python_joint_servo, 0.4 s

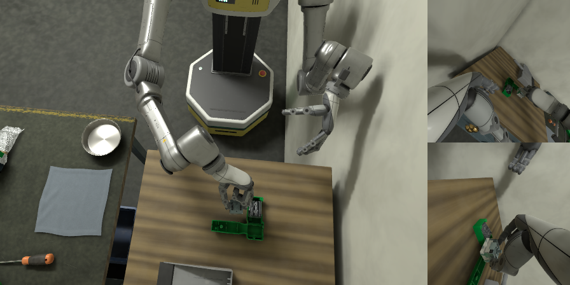R joints 66 20 -30 58 -113 53 101, 824 51 82, 71 8 -71, -6 100 5, 20, tips 14 25 134, 17 74 135, 7 48 68, -11 47 61. L joints 32 13 9 135 36 -107 97, 612 193 159, 33 -87 -37, -79 -47 39, 104, tips 9 10 133, 25 -112 135, 6 -113 135, -11 -113 131. Torso joints 660. Camera 924 -3 936, -31 -4 -95, -10 100 -1
right.servo_j([1.146, 0.342, -0.522, 1.018, -1.967, 0.927, 1.763])
right.gripper.move(0.020)
right.move_thumb(0.014, 0.025, 0.134)
right.move_index(0.017, 0.074, 0.135)
right.move_middle(0.007, 0.048, 0.068)
right.move_ring(-0.011, 0.047, 0.061)
left.servo_j([0.564, 0.230, 0.150, 2.362, 0.622, -1.874, 1.687])
left.gripper.move(0.104)
left.move_thumb(0.009, 0.010, 0.133)
left.move_index(0.025, -0.112, 0.135)
left.move_middle(0.006, -0.113, 0.135)
left.move_ring(-0.011, -0.113, 0.131)
torso.move(0.660)

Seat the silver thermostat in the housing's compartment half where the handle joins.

right.servo_j([1.314, 0.151, -0.503, 0.589, -1.976, 0.772, 1.641])
right.gripper.move(0.004)
right.move_thumb(0.015, 0.046, 0.129)
right.move_index(0.019, 0.054, 0.129)
left.servo_j([0.564, 0.230, 0.151, 2.363, 0.624, -1.874, 1.687])
